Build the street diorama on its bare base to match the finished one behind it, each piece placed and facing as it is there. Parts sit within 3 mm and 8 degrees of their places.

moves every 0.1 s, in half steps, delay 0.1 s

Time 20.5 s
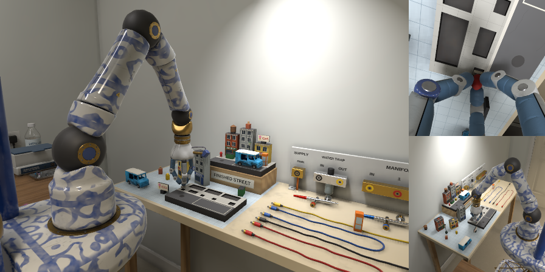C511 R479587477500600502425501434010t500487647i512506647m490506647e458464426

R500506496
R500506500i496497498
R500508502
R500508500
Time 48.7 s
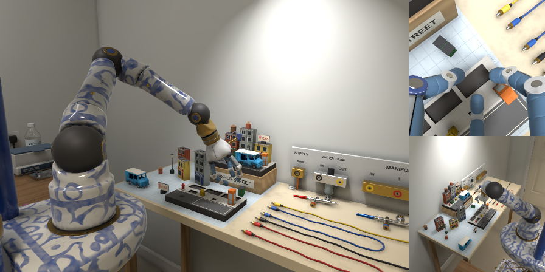C511 R524578461545589510480521404035t500474647i522513646m478513647e426480457

R518508516533498511500e566480473
R518510518533498511500e562490482
R518512518535500511500e561502490
R518514516535500511500
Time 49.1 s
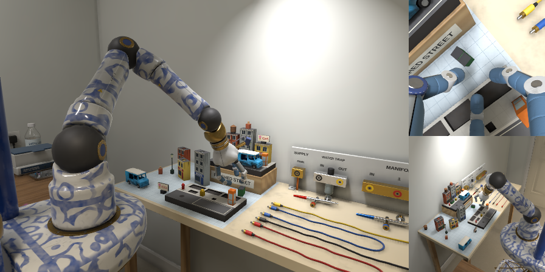C511 R528580466538587532478542412035t500474647i522513646m478513647e440475451

R518514516535500511500
R518516516535500511500
R514516515531500509500
R509514511527500507500
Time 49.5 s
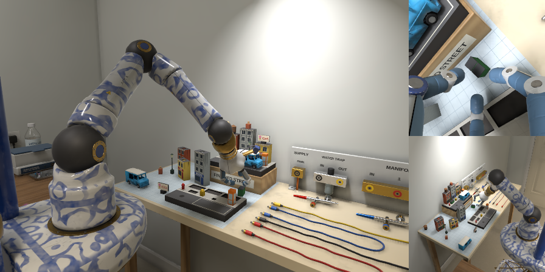C511 R532583470532578554473562426035t500474647i522513646m478513647e453479450

R505508506517500504500
R502504502
hold
hold
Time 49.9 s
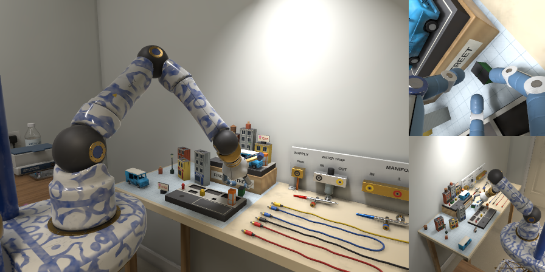C511 R533585472529572563471570435035t500474647i522513646m478513647e460482450

R503514510
R508530521500498502500
R511536529
R511532527
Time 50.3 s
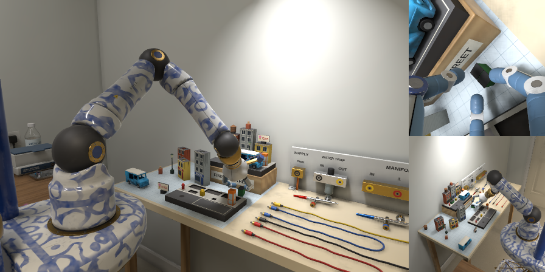C511 R534588475529572563471570434035t500474647i522513646m478513647e462485452

R508522519
R503512510
hold
hold
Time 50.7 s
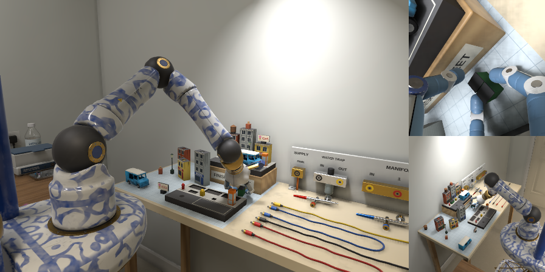C511 R536593479528572563471569434035t500474647i522513646m478513647e464489454

Rt500503500i498499500m502498500
Rt500505500i496498500m504497500
Rt500505500m504497500
Rt500505500i496498500m505498500
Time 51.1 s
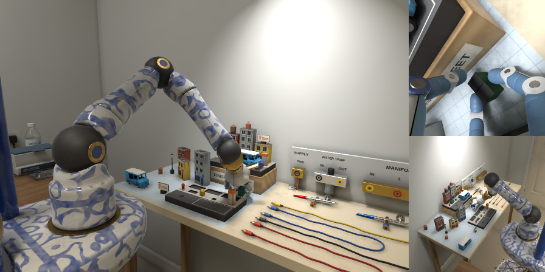C511 R536593479528572563471569434029t500478647i520512646m480511647e464489454

Rt500504500i496498500m504498500
Ri496498500
Rt500502499i497498499m504498498
Ri497498498
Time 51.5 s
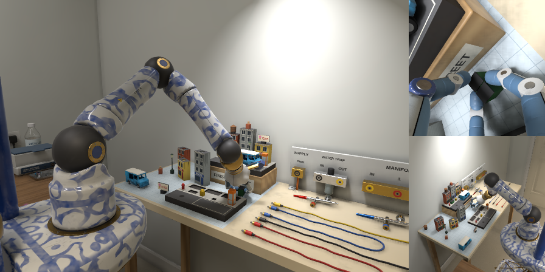C511 R535593479528572563471569434021t500483647i517510647m483509647e464489454

R502496500t500500501i497499500m502499500
R502484500t500499501i497499500e490494501
R500472500m502500500
R498466500i496499499m503500499
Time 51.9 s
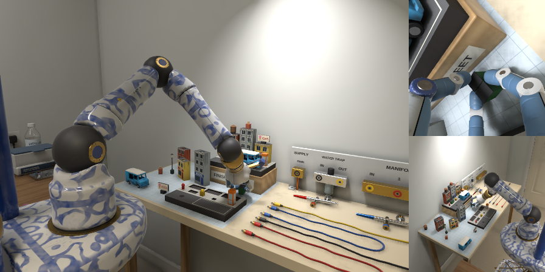C511 R536591479528572563471569434021t500483647i517509647m483509648e463489454

R500468498i496499499
R500480500m504500499
Ri496499499
Rm504500498
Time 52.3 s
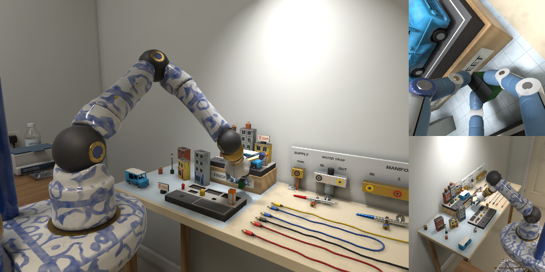C511 R536586479528572563471570434020t500483647i516509647m483509648e460484452

Ri495499499m505499498
R500498498500498500500i495499498
R493486487500490498500
R483472476500478498500m505499498
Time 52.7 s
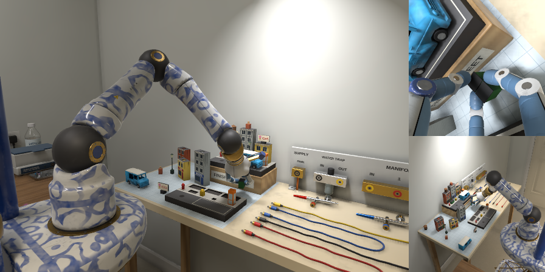C511 R535585479527572564472569434020t500483647i516509647m484509647e460484452

R473470475502470498500i495499498m506499498
R468474479502468498500i494499498
R462476486502466498500
R460480486502464498500e505492489
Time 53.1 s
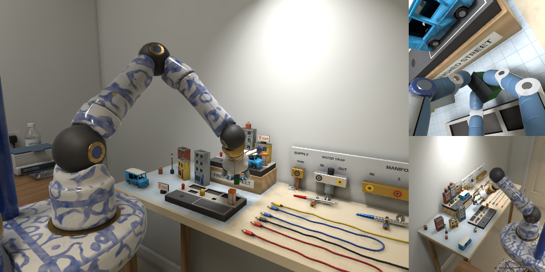C511 R529579474515571569488570430020t500483647i516509647m484509647e462480447

R459484488504464498500i494499497m507499497
R457486492504464498500
R455488494502466500500
R455490494502466500500i493499497
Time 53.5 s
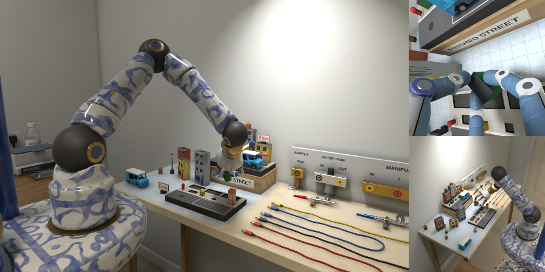C511 R519576472497569572508572431020t500483647i516509647m484508647e462478444

R455492496504464498500
R456496498504464498500m507500498
R454498499502464500500
R452500499502464500500e501506508
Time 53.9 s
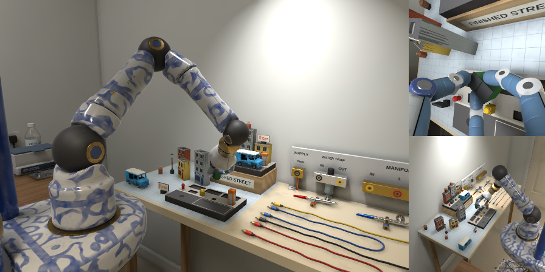C511 R508574471480568571527573437020t500483647i516509647m484509647e463477443

R454502501504466500500i492499497m508499497e501510510
R454506503504466500500
R456510502504466500500
R460516502504466502500m509499497
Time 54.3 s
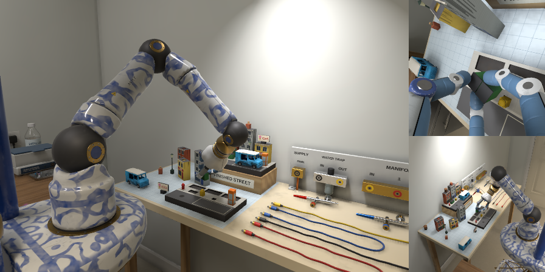C511 R498575471462566565543574448020t500483647i516509647m484509647e463478444

R464526502502466502500
R470534503502466500500
R480538502502472500500i491499498
R492538501502482502500
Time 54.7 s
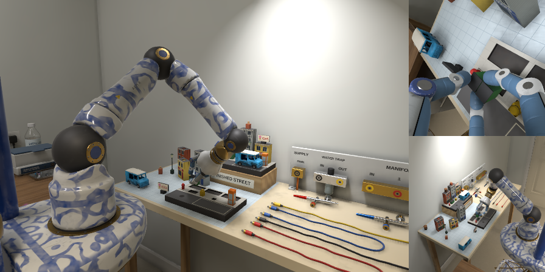C511 R490581472447565554554575462020t500483647i516509647m484509647e465483448

R500526500502492500500i491499497m509498496
Re503512510
R500500500500500500500i490498496m510498496
hold
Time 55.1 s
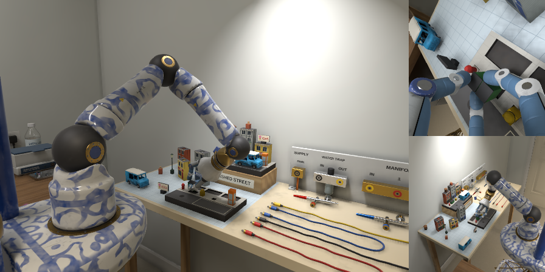C511 R489586472444564552556576466019t500483647i516509647m484509647e468488450

hold
hold
R498504500502502498500
R498508498502504498500
R500508498i490498495
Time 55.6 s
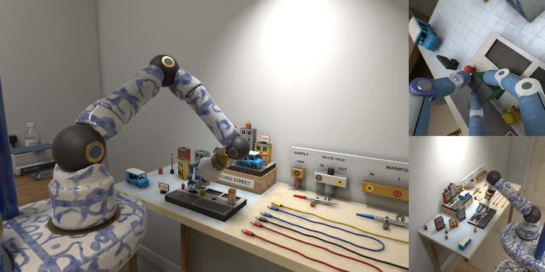C511 R489586472444564552556576467019t500483647i516509647m484509647e468488451

R500508500m511499496
R500504498i490499495
R501500494i489499496
R502500498494500501500
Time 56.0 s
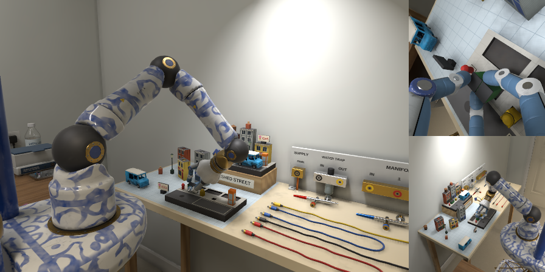C511 R489588471445564553556576466019t500483647i516508646m484509647e469489451

R500504504488500501500
R499508508482500502500
R501508508482500502500
R501504506488500501500m511498496
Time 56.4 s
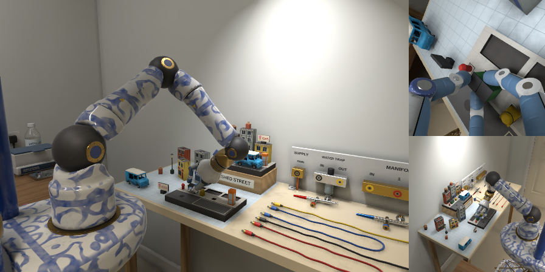C511 R489589472444568548555573460019t500483647i516509647m485509647e467489452

R500502500
hold
Ri488499495
R500500500t500497500i490500496m509500496
Rt500492500i496504496m503504497
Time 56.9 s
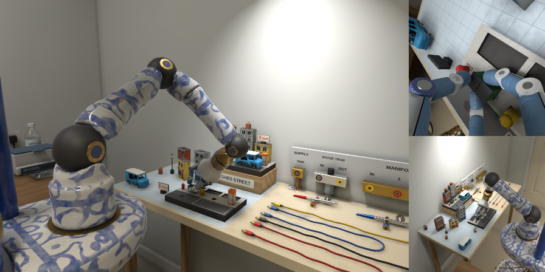C511 R489589472444570544555571456019t500483647i516508647m485508647e466490453

Ri497505496m501505497
Ri498505497m501505498
Ri499504499m500505499
Ri500504500m499504500
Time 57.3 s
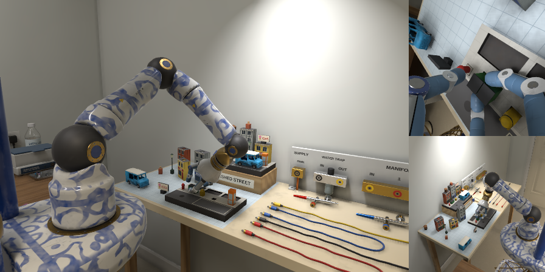C511 R489589472444570544555571456027t500475647i517511644m484511644e466490453

Ri501503500m498503500
Ri501502501m497501501
Ri502501501m496499501
Ri504499502m496498502
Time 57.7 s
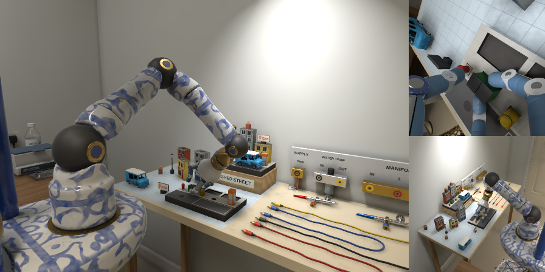C511 R489590472444570544555571456032t500475647i518515644m482515645e466490453

Ri504498502
hold
hold
hold
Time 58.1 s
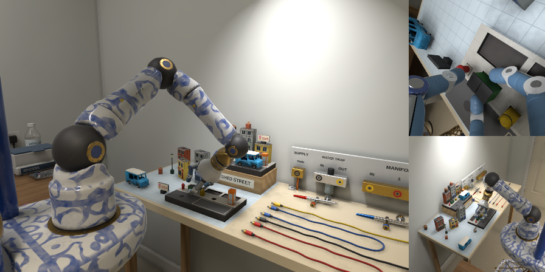C511 R489589472444570544555571456035t500475647i522513647m477513647e466490453

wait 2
R500482500
R500460500500502500500
R499444506496506500500
R499434514492512503500e462460486
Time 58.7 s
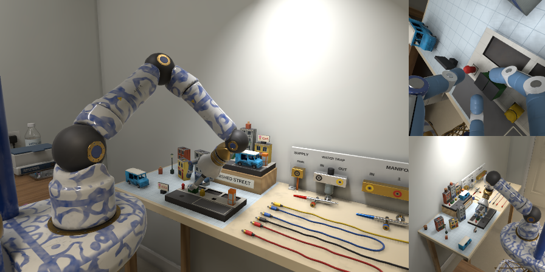C511 R489584472445570545554571455035t500475647i522513647m477513647e464487452

R499426534488520503500e450458487
R499422554486526503500e444458488
R499424568484528504500e447466489
R500430576484530506500e453476493
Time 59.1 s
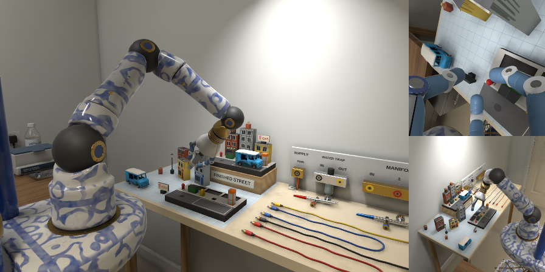C511 R490568481451574546544567440035t500475647i522513647m477513647e454478449

R500438580487530507500e462486500
R498444585487530507500
R497452591487530507500
R495460593487530509500t500497500i502501500m498501500
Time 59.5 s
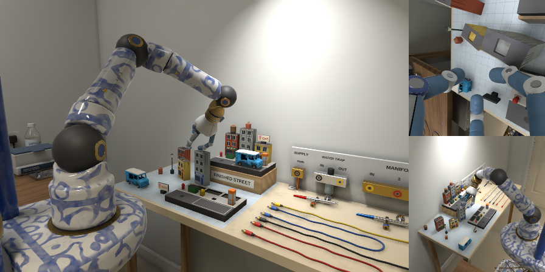C511 R490555500457577548526561425035t500475647i522513647m477513647e445474449

R495470595487530509500t500492500i507504500m493504500
R494484597489528509500t500487500i511506500m489506500
R490502600493522507500t500487500i512507500m488507500e496540537
R488520598496514504500e500550542
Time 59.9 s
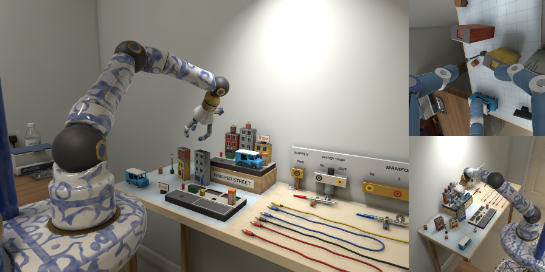C511 R489549521462579548506554416054t500464647i530517647m470517647e442478453

R485546588
R483564572502504502500
R483574552
R485570534
